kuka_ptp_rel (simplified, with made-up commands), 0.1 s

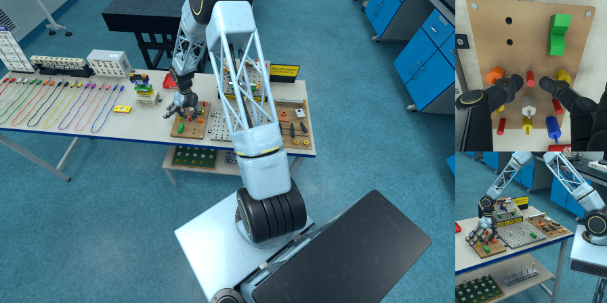R joints 17 46 14 103 -14 31 -46, 731 -71 54, 3 4 -100, 63 77 5, 24, tips 0 -24 176, 30 120 161, 0 23 178, -30 120 161. Torso joints 624. Camera -3 165 875, 44 -29 -85, -55 -83 0

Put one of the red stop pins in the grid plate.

PTP_REL {A1 -0.08, A2 0.10, A3 -0.05, A4 0.02, A5 -0.02, A6 -0.13, A7 0.06}
GRIP(17.0)
SET_thumb({thumb_x 0.0, thumb_y 1.0, thumb_z 0.0})
SET_middle({middle_x 0.0, middle_y -2.0, middle_z 0.0})
